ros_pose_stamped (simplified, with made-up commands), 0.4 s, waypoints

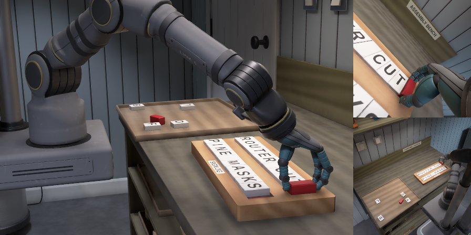R 487 -386 45, 0 0 -100, 100 -4 0, 42, tips 12 11 105, 17 65 105, 3 66 105. Base. Camera 91 -1162 369, 21 95 -23, 98 -22 -3
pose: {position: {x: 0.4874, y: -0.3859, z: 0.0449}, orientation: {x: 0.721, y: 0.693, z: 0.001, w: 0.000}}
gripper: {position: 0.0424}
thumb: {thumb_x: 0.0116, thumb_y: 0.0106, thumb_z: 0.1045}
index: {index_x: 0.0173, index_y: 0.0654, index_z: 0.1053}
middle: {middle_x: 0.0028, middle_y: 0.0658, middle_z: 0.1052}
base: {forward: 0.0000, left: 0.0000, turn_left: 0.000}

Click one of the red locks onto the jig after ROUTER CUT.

pose: {position: {x: 0.4871, y: -0.3860, z: 0.0442}, orientation: {x: 0.724, y: 0.690, z: 0.001, w: 0.000}}
gripper: {position: 0.0572}
thumb: {thumb_x: 0.0126, thumb_y: 0.0017, thumb_z: 0.1044}
index: {index_x: 0.0173, index_y: 0.0752, index_z: 0.1053}
middle: {middle_x: 0.0028, middle_y: 0.0753, middle_z: 0.1052}
base: {forward: 0.0000, left: 0.0001, turn_left: 0.000}
